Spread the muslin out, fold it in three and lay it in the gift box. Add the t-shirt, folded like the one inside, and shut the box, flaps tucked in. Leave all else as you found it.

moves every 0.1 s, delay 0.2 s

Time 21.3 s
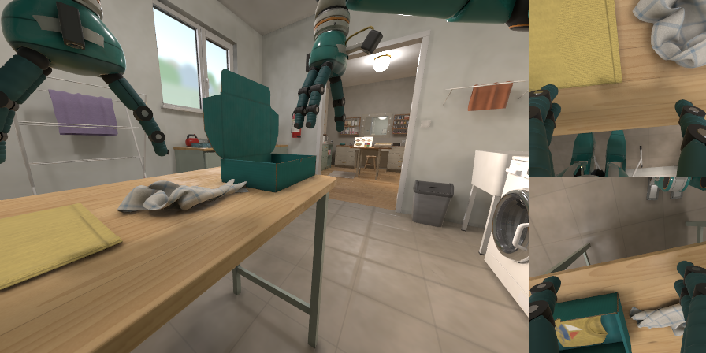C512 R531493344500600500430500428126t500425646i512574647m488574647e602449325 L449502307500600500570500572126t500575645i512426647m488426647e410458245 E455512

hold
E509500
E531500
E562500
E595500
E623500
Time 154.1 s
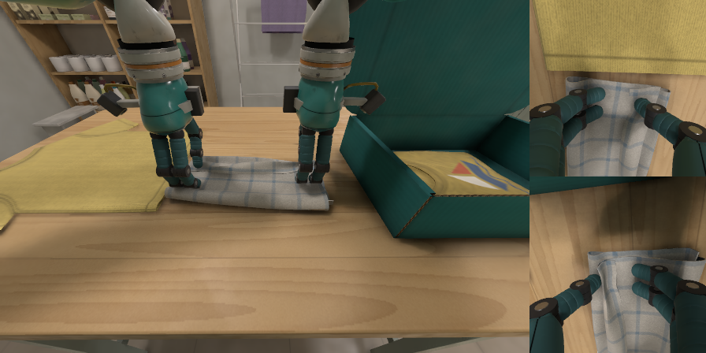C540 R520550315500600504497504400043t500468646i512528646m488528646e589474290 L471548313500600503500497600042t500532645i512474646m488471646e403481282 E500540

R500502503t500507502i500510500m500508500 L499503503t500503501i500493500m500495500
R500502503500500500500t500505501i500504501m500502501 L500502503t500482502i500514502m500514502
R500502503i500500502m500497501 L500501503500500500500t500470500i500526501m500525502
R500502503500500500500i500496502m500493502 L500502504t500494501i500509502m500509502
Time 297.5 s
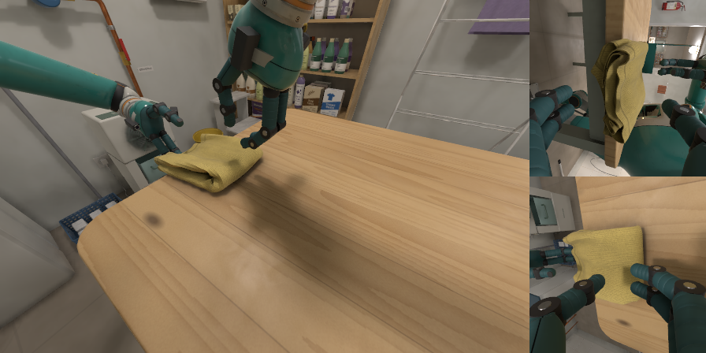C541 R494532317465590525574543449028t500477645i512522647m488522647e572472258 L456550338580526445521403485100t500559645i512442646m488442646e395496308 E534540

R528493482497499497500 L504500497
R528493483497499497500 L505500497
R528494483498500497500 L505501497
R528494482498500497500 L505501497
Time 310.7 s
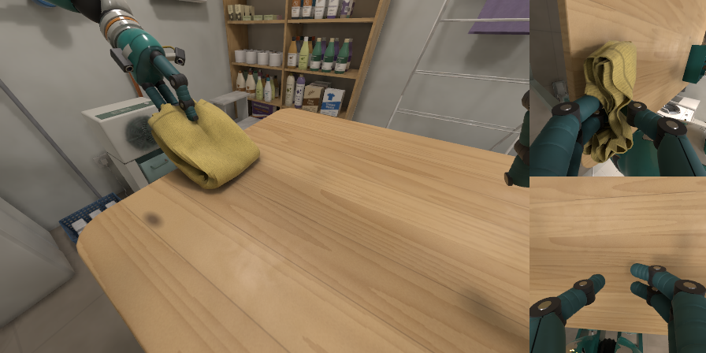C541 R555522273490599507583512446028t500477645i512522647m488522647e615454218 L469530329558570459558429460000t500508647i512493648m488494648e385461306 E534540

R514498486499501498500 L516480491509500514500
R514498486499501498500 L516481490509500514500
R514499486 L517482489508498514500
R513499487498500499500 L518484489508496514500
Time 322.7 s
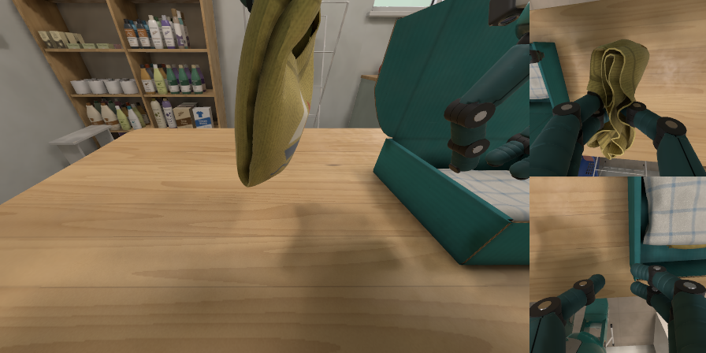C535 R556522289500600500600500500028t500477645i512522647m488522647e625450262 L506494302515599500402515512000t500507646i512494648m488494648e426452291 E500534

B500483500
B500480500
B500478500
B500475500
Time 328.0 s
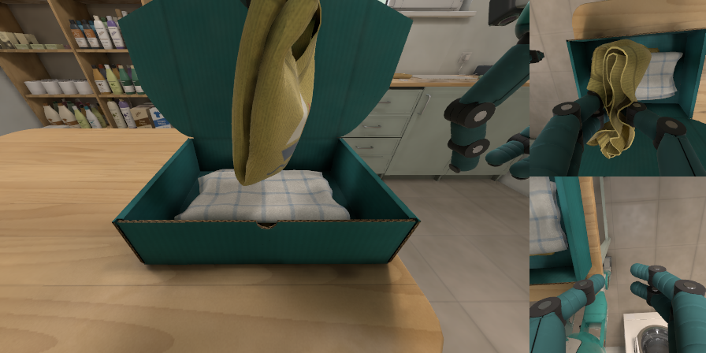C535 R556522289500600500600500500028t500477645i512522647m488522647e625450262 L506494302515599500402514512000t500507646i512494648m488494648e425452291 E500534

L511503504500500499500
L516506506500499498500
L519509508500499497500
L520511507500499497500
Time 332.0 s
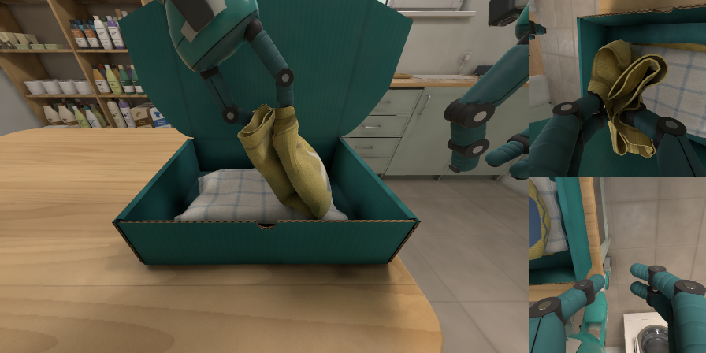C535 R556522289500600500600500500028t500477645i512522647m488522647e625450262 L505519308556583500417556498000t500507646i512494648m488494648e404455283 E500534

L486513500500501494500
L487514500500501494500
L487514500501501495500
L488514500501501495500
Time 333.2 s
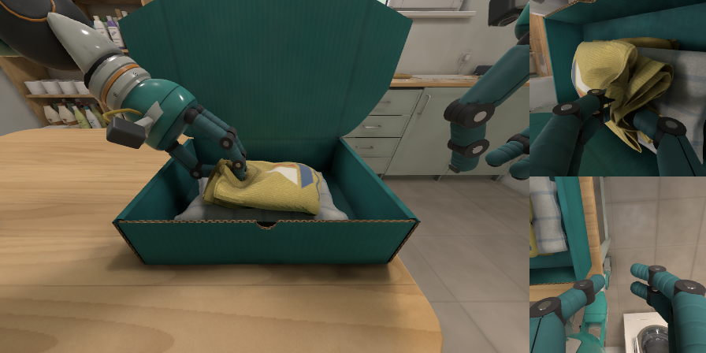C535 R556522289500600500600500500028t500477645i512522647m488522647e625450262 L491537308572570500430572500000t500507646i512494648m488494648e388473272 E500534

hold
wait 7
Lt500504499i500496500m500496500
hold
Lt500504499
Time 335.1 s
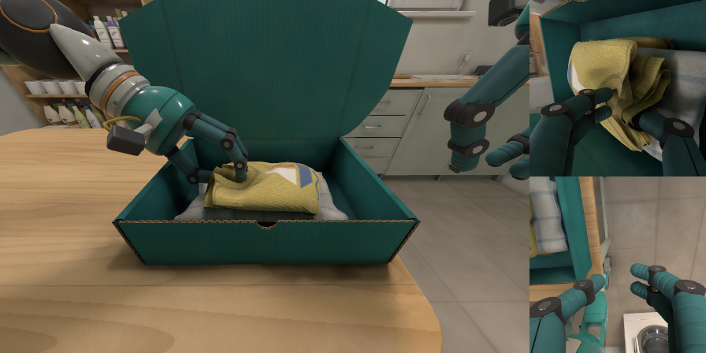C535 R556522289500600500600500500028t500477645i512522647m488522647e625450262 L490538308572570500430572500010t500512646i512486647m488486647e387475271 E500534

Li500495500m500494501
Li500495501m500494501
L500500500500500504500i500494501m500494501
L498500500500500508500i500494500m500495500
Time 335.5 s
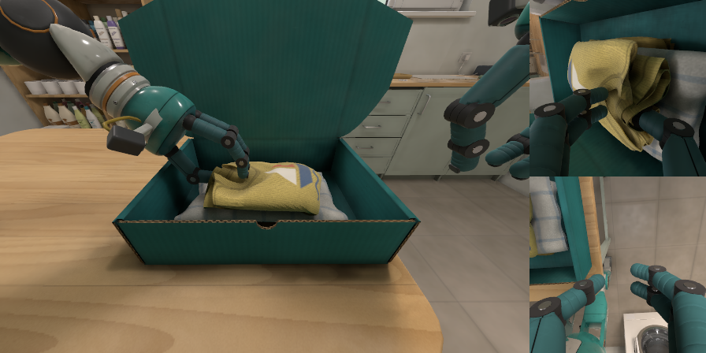C535 R556522289500600500600500500028t500477645i512522647m488522647e625450262 L490538308572570500430572500015t500513646i512481647m488480647e387475271 E500534

L497499500500500512500i500495500m500495500
L495499500500500515500i500495500m500495500
L494497500500500517500i500494500m500494500
L493495500500500516500i500494500m500494500
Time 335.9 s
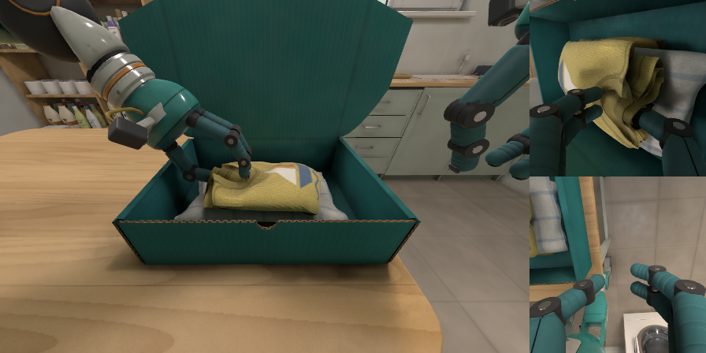C535 R556522289500600500600500500028t500477645i512522647m488522647e625450262 L489538308562579500421562500021t500513646i512475647m488474647e390470274 E500534

L492493501500500512500i500494500m500494500
L491493500500500508500i500494500m500494500
L490492500500500505500i500494500m500494500
L491491500500500503500i500494500m500494500
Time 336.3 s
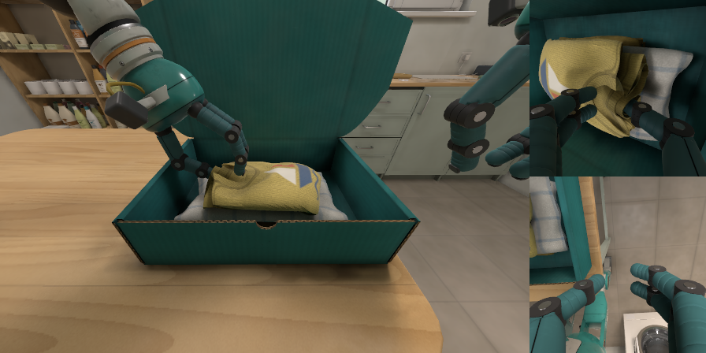C535 R556522289500600500600500500028t500477645i512522647m488522647e625450262 L485536308545590500410545500028t500513646i512468647m488468647e394462278 E500534

L492491500500500502500i500494500m500495500e498489497
L494490500500500502500i500495499m500496499
L495489500500500502500m500497499
L496489500500500502500
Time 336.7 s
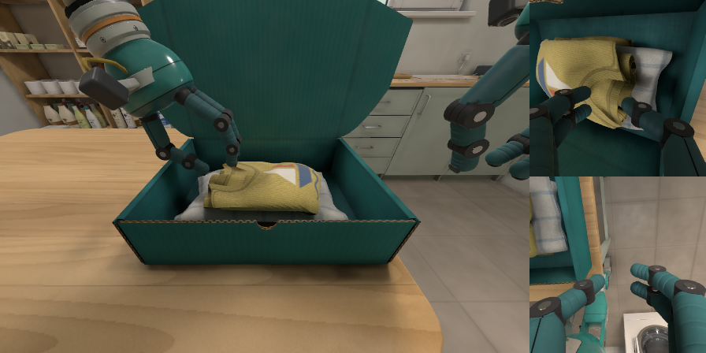C535 R556522289500600500600500500028t500477645i512522647m488522647e625450262 L481533308540591500409540500034t500513646i512461647m488461647e394458277 E500534

L497491500500500502500i500499500
L499495500
L500497500
hold
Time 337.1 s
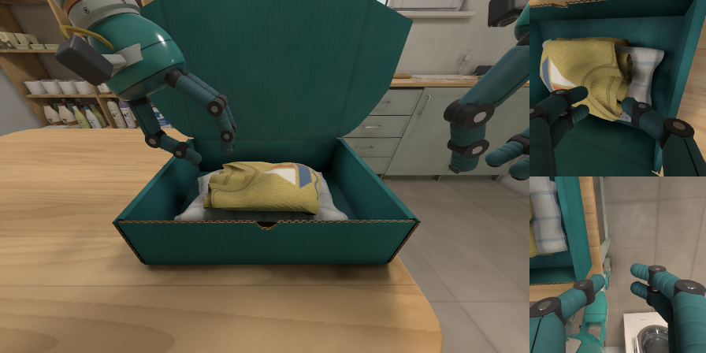C535 R556522289500600500600500500028t500477645i512522647m488522647e625450262 L480529308538593500407538500036t500513646i512459646m488459646e393454276 E500534

L500500500
hold
Rt500495500i500504500m500504500 Lt500514500i500511500m500511500
R498499501500504501500t500487500i500513500m500513500 L500499500501503501500t500527500i500503500m500502500
R495499503500508501500t500479500i500520500m500521500 L500497500502507502500t500533500i500493500m500492500
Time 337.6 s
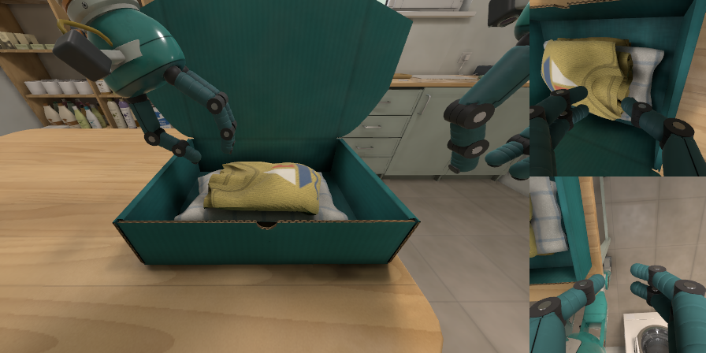C535 R556522289500600500600500500028t500477645i512522647m488522647e625450262 L480528308538593500407538500037t500513646i512459646m488459646e393454276 E500534

R491498504500512501500t500479500i500521500m500521500 L501495500504511502500
R489498505500515502500t500486500 L501494500505514502500i500491500
R489498505500516502500 L501494500506515503500
R489499505500516502500 L501495500506515503500m500499500
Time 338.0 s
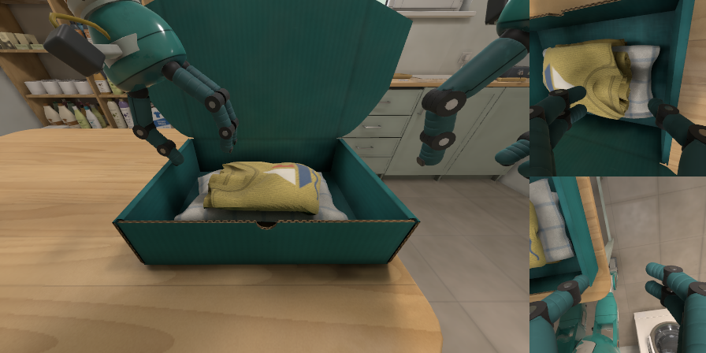C535 R553522290499600500599501486069t500456646i512542647m488542647e623450264 L480527308535594500407535513073t500545646i512456647m488455647e394453276 E500534

R488499506500516502500 L502496500505515503500
R488499506499516502500 L502496500505515503500
R488499506499516502500 L502497500505515503500
R488500506499516502500 L502497500504516503500
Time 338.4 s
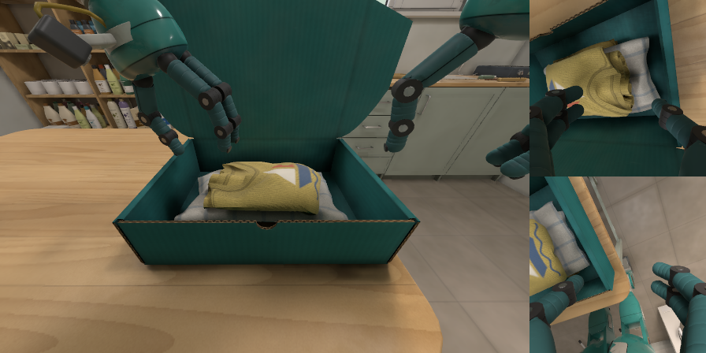C535 R548521292496600500593504463077t500452646i512547647m488546647e621451267 L480525308531595500412529537077t500548646i512453647m488453647e396452277 E500534

R487500506500516502500 L502498500504516503500
R487500506500515502500 L502499500504515503500
R487500507499515501500 L502500500504515502500
R487501507499516501500e489498510 L503500500504515502500
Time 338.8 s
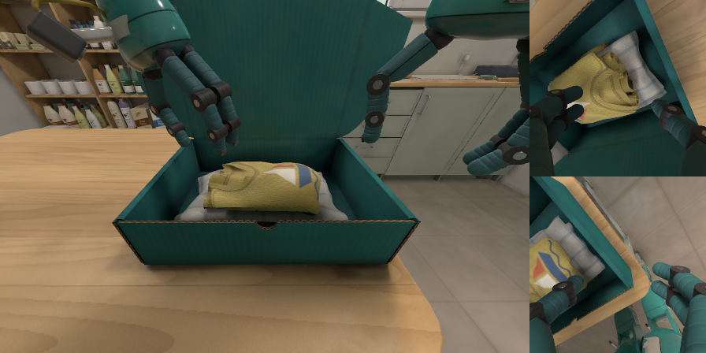C535 R543521295493600500581506441077t500452645i512547647m488546647e617452271 L481524308527596500422522559077t500548646i512453647m488453647e398452279 E500534

R487502507499516501500 L503500500504515503500
R487502506499516502500 L503500500504516503500
R486502506499516502500 L504501500504516503500e508496504
R486504507499516501500 L505502500503515503500
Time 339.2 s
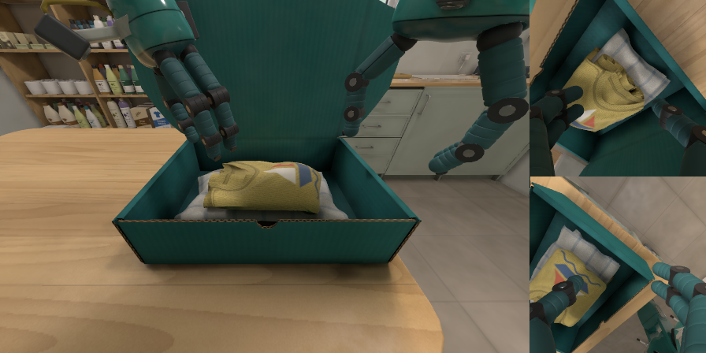C535 R537521298492600500565505424077t500452645i512547647m488546647e613451275 L482523308523597500437515576077t500548646i512453647m488453647e400452281 E500534

R486505507499516501500 L505502500503515502500
R486506507498516501500 L505503500503516502500
R485506507498516501500 L505503500503516503500
R485507507499516502500 L506504499503515503500
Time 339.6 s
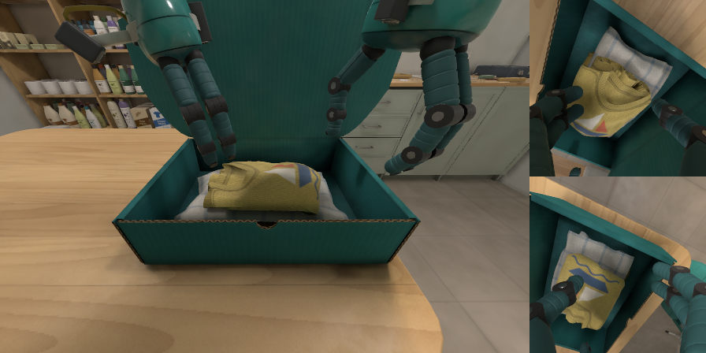C535 R531523301490600500544504410077t500452645i512547647m488546647e608453279 L484524308520598500457509590077t500548646i512453647m488453647e404451283 E500534

R485508508499515502500 L506505499503515502500
R485508508499515501500 L506505500503516502500
R485508508498516501500 L507505500502516503500
R485508508498516501500 L507505499502515503500
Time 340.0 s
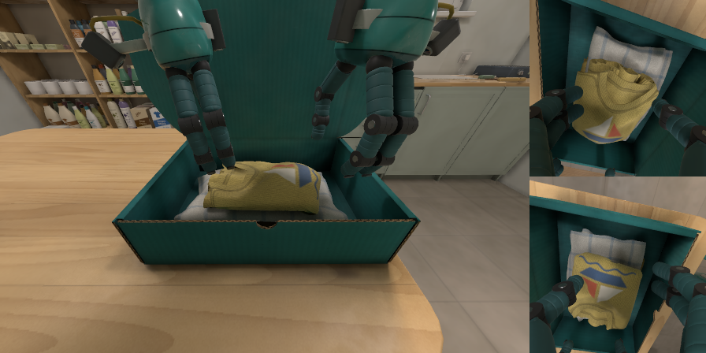C535 R524526304489599500522502402077t500452645i512547647m488546647e602456283 L487526308516599500479503598077t500548646i512453647m488453647e407452285 E500534

R489506506499512501500 L505504499502511502500
R493503503500507500500 L503503500501507501500
R496501501
L500501500500501500500
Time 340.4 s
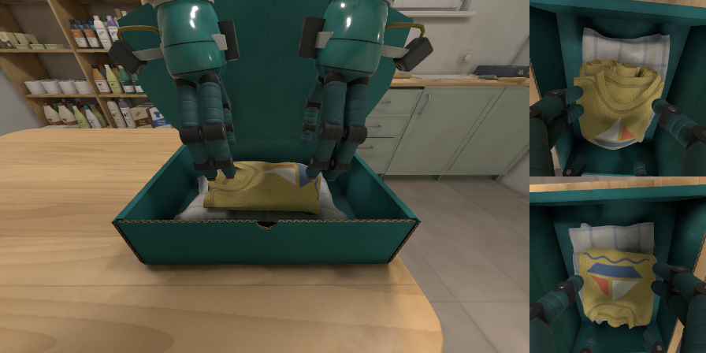C535 R519529307488599500501500400077t500452645i512547647m488546647e597458286 L489528308512599500498500600077t500548646i512453647m488453647e411453287 E500534

L500500500
hold
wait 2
R500505500 L501505500
R500510500 L501510501
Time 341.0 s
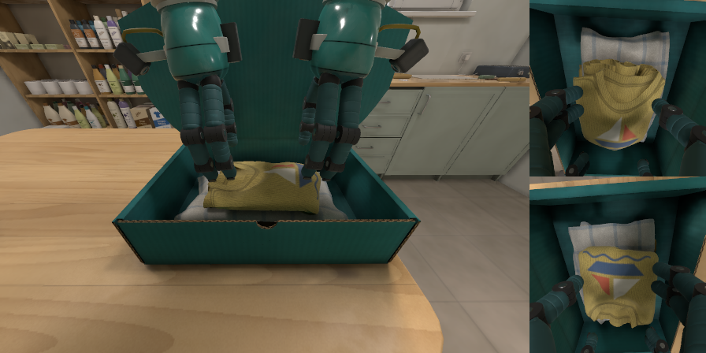C535 R518529307488599500500500400077t500452645i512547647m488546647e596458287 L489528308512599500500500600077t500548646i512453647m488453647e412454287 E500534

R499513500 L501513501
R499512501 L502512501
R499512500 L502512501
R499511500 L502511500
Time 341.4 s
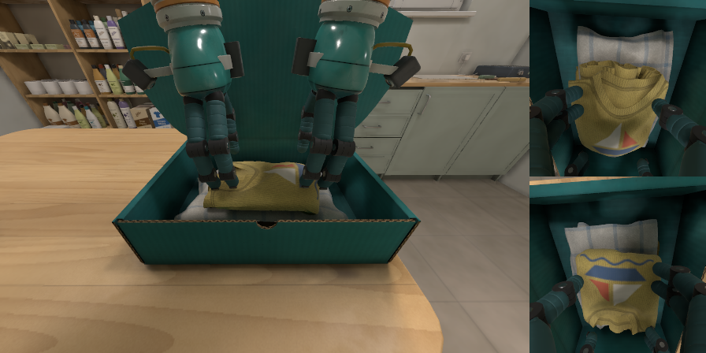C535 R518534307488599500500500400077t500452645i512547647m488546647e595460287 L490533308512599500500500600077t500548646i512453647m488453647e413456288 E500534

R500507500 L501508500
hold
R500500500
hold
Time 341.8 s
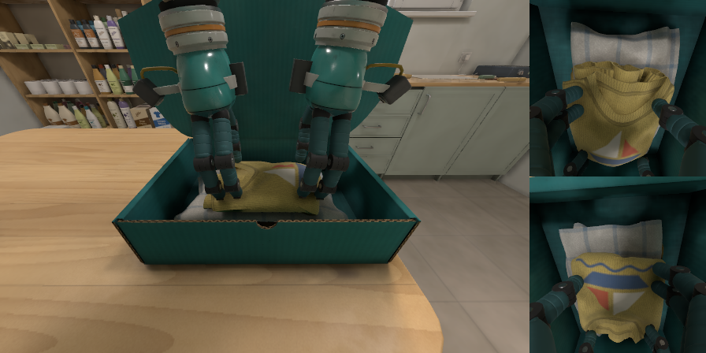C535 R518537307488599500500500400077t500452645i512547647m488546647e595463288 L490536308512599500500500600077t500548646i512453647m488453647e414458288 E500534

hold
R500503500 L500502500
R500505500 L500505500
R500506500 L500506500
R500505500 L500505500
R500504500 L500503500
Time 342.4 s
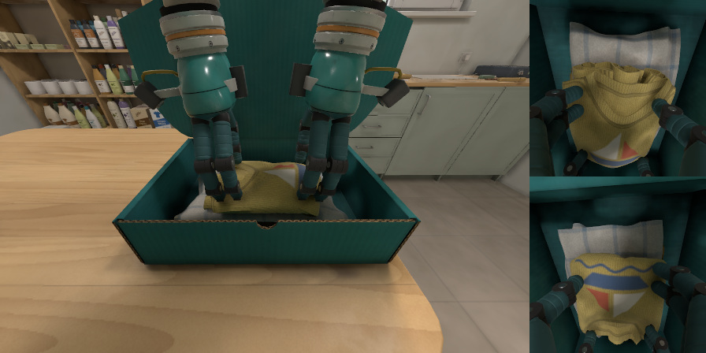C535 R517538307488599500500500400077t500452645i512547647m488546647e595463288 L490537308512599500500500600077t500548646i512453647m488453647e414459289 E500534

hold
hold
hold
R500502500t500492500i500508500m500509500e500498500 L500503500t500508500i500492500m500492500
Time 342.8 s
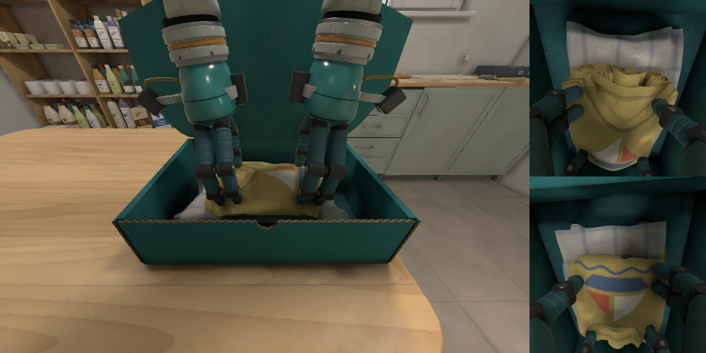C535 R517540307488599500500500400077t500452645i512547647m488546647e595464288 L490539308512599500500500600077t500548646i512453647m488453647e414460289 E500534

R500505500e500499500 L500506500
R500506500t500493500 L500507500i500493500
R500506500 L500506500
R500506501 L500506500
R500506500 L500505500
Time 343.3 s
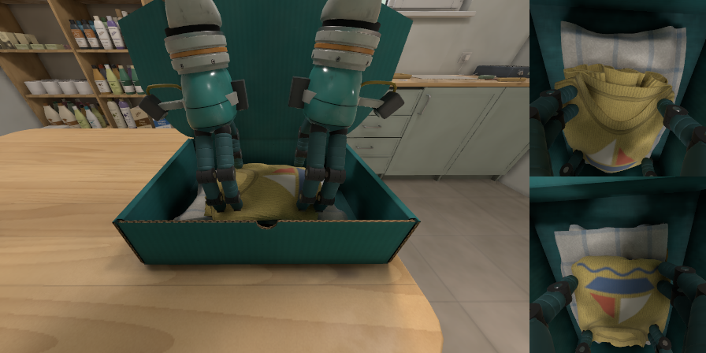C535 R518541307488599500500500400090t500446646i512553647m488553647e594465288 L490540308512599500500500600090t500554646i512447647m488447647e414461289 E500534

R500504500 L500504500i500499500m500499500
hold
hold
hold
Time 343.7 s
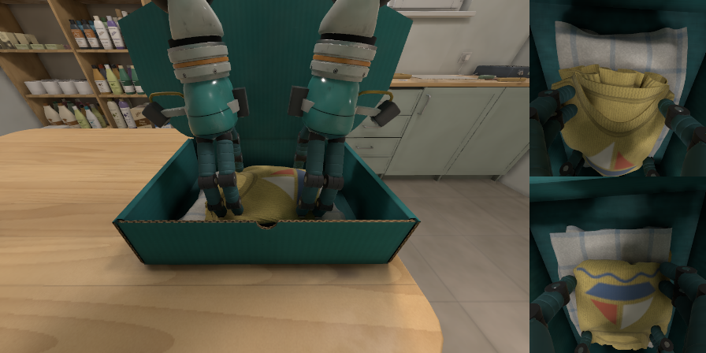C535 R518544307488599500500500400093t500444646i512554647m488555647e594466288 L491543308512599500500500600093t500555646i512445647m488445646e415462289 E500534

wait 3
R500496500m500500499 L499497501e500494500
R500492500 L499492501i500501500
R500487500 L499487500
R500484500 L500484500
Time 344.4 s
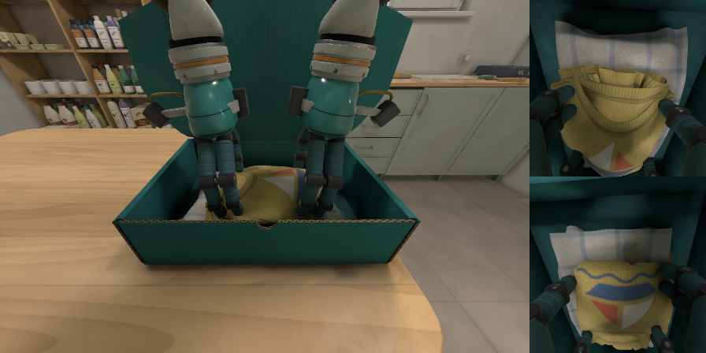C535 R518543307488599500500500400093t500444646i512554647m488555647e594465288 L491542308512599499500501600093t500555646i512444647m488445647e415461289 E500534

R500483500m500500501 L500483500
R501483500 L500483500
R501483500 L499483500
R500484499 L499484500
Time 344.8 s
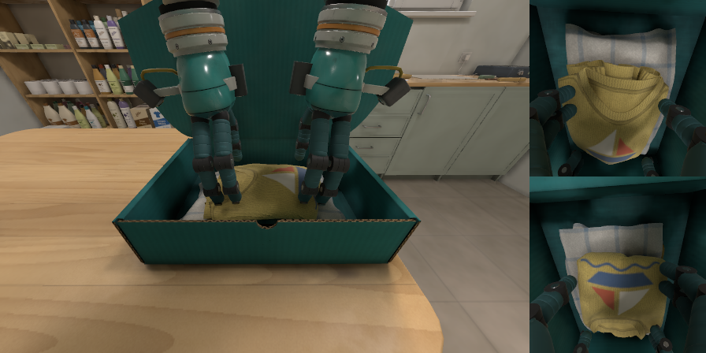C535 R518537307488599500500500400094t500444646i512554647m488555646e595462288 L490536308512599500500500600093t500555646i512445647m488445647e414457288 E500534

R500489499 L500488500
R500493500 L500492500
hold
R500499501 L500499500
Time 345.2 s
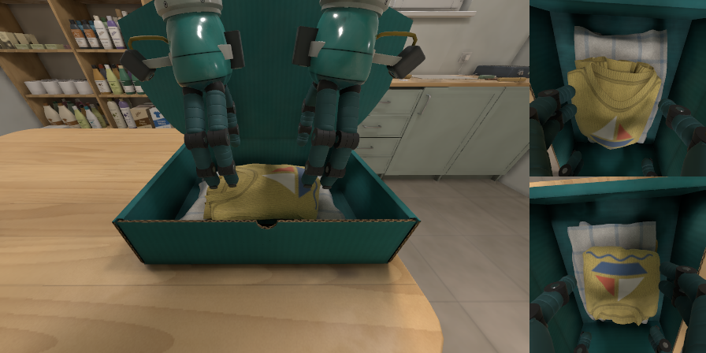C535 R518530307488599500500500400093t500444646i512554647m488555647e596459287 L490529308512599500500500600093t500555646i512445647m488445647e413454288 E500534

R500500500
hold
Rt500504500i500496500m500497500 Lt500496500i500504500m500504500
Rt500512500i500488500m500489500 L501500500t500489500i500512500m500512500
Rm500489500 Li500512500m500512500
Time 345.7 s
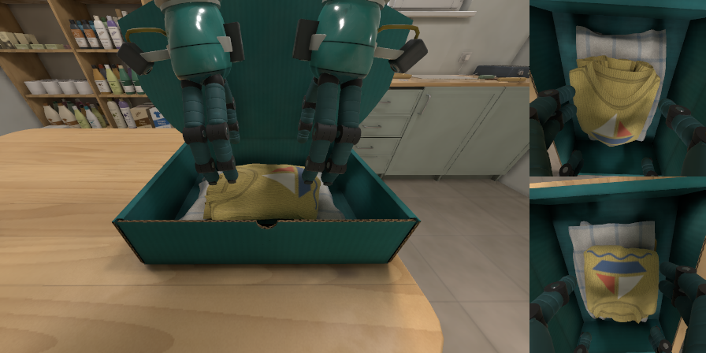C535 R518530307488599500500500400093t500444646i512554647m488555647e596458287 L490528308512599500500500600093t500555646i512445647m488445647e413453287 E500534

R501500500t500509500i500488500m500489500 L501501500t500492500i500512500m500512500
R501500499i500488500m500488500 L502501500t500495500i500512500m500512500
R501501499t500503500i500488500m500488500 L502501500t500496500i500512500m500512500
Rt500505500i500488500m500488500 L502501500t500495500i500512500m500512500
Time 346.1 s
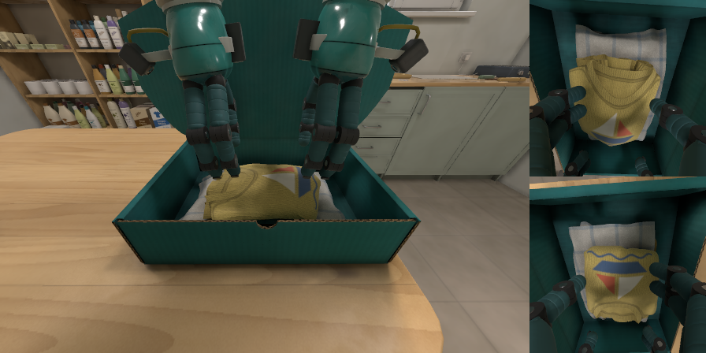C535 R518530307488599500500500400070t500456646i512542647m488543647e596458287 L490528308512599500500500600070t500545646i512458647m488458647e413453288 E500534

Rt500509500i500488500m500488500 Lt500492500i500511500m500511500
R501500499t500512500i500488500m500487500 L501502499t500489500i500505500m500505500
Rt500512500i500495500m500494500 L501502499t500488500i500505500m500505500
Rt500512500i500495500m500494500 L502501499t500498499
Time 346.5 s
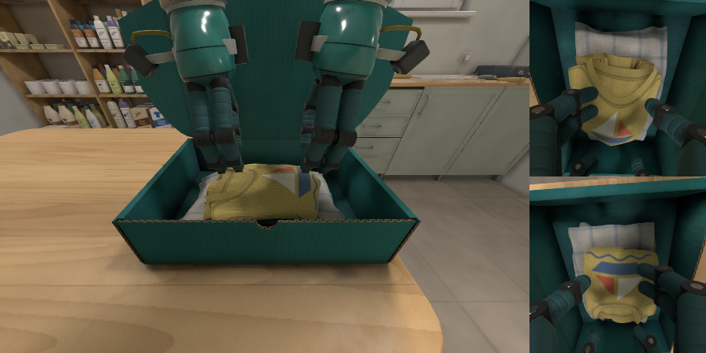C535 R518530307488599500500500400049t500462646i512527647m488529647e596458287 L491529308512599500500500600049t500538646i512472647m488471647e414454288 E500534

R500501500t500503499i500497499m500497499 L502501500t500492497i500509498m500509498
Rt500508498i500491498m500490498 L502501500t500496499i500502499m500502499
R501503499t500502500i500499500m500498500 L501504500t500488497i500506498m500506498
R501505499t500510498i500495499m500494499 L501506500t500500501i500497501m500497501
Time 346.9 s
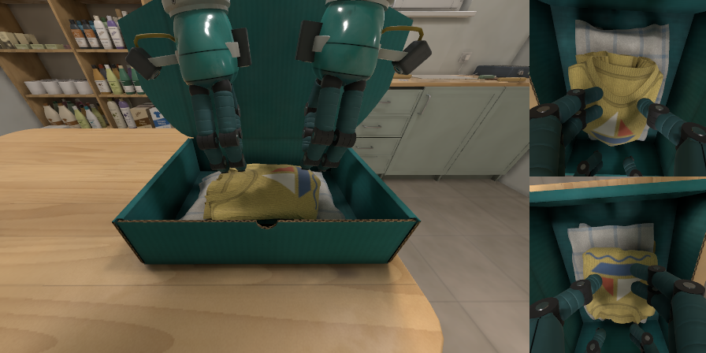C535 R519530307488599500500500400031t500473645i512521646m488522647e596458287 L492529308512599500500500600034t500529644i512478646m488477646e414454288 E500534

R501506500t500501501i500503501m500503501 L502507500t500498500i500501500m500501500
R500506500 L502506500t500503502i500496501m500496501
R501506499t500498501 L501506500i500497501
R501505499 L501506499
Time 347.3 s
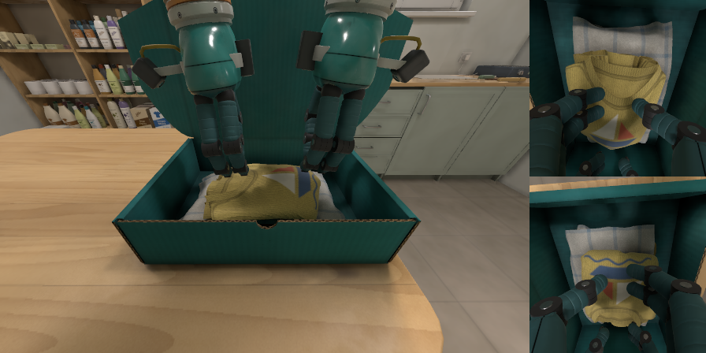C535 R519532307488599500500500400022t500479645i512518646m488518646e596459287 L493532308512599500500500600030t500525644i512478646m488478646e415455289 E500534

R501503500 L501504499
hold
hold
R500503500 L500503500
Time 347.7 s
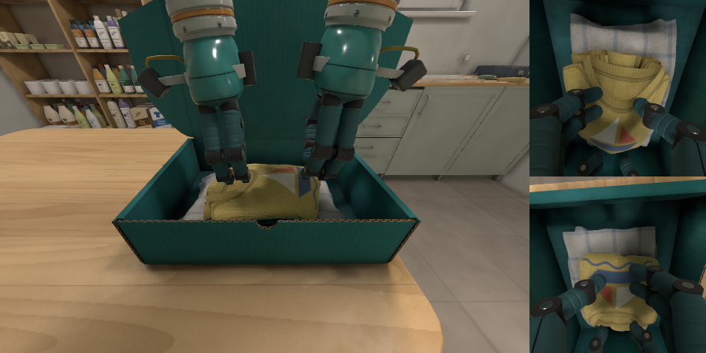C535 R519534306488599500500500400025t500478645i512520647m488521647e597460287 L493534308512599500500500600034t500526645i512475647m488475646e416457289 E500534

R500506500 L500505500
R500508500 L500506500
R499507500 L500506501
R499507500 L500507500
R500506501 L500506500
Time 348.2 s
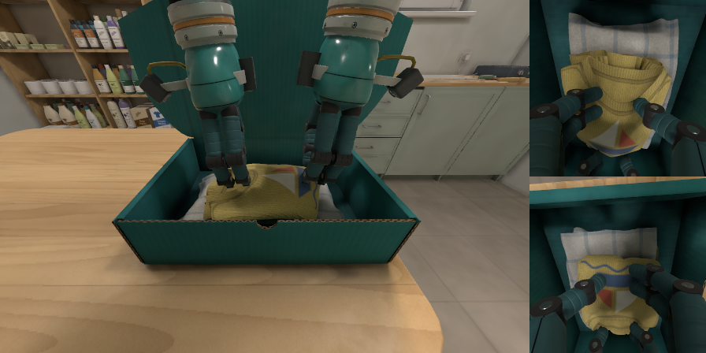C535 R519536306488599500500500400025t500478645i512520647m488521647e597462287 L493535308512599500500500600034t500526645i512475647m488475646e416458289 E500534

R500504500
L500501500
hold
hold
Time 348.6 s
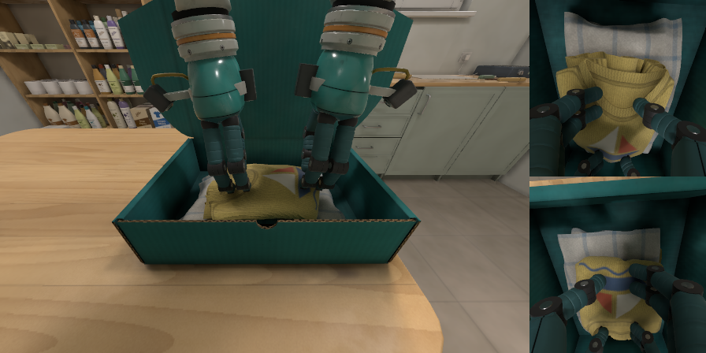C535 R519538306488599500500500400025t500478645i512520647m488521647e596463287 L493538308512599500500500600034t500526645i512475647m488475646e416459289 E500534

R500503500t500496500i500505500m500504500 L500502500t500504500i500496500m500496501
R500506500t500491500i500510500m500509500 L500505500t500507500i500493500m500493501
R501508500i500509500 L500506500
R500507501 L500506500m500496500
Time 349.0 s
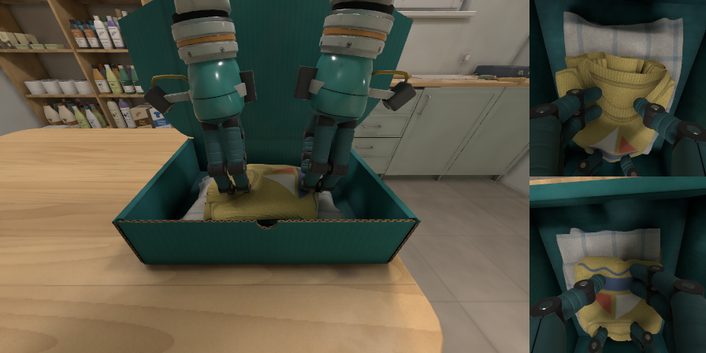C535 R519539306488599500500500400029t500476645i512523647m488522647e596463287 L493539308512599500500500600037t500528645i512474647m488473647e416459289 E500534

R500507501t500497500m500503500 L500506500
R500507500m500502500e499501500 L500506500
R500507500e499501500 L500507500m500499500
R500507500m500502500e499502500 L500507500
